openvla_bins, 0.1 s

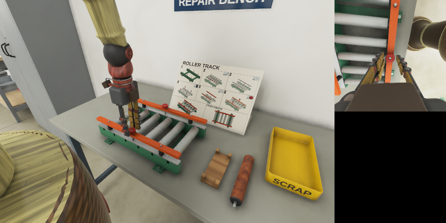R -140 62 625, 2 85 52, -44 47 -76, 40. Camera 498, -3 -85 -52

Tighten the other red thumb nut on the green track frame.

129 122 126 129 124 126 84
